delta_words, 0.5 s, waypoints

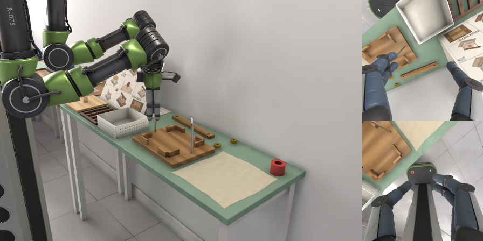R -83 387 984, 0 100 0, 9 0 -100, 42, tips 0 -30 145, 12 29 147, -12 29 147. L -148 378 1402, 1 100 0, -9 0 100, 101, tips 0 59 146, 12 -59 147, -12 -59 147. Base. Camera 631, 0 39 92, 100 -1 0

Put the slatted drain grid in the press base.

R right 1 down 1 near 2 tipaway 0 open 1t500500500i500501500m500501500 L right 1 near 2 tipaway 0 open 1t500500500i500501500m500501500 B567360655
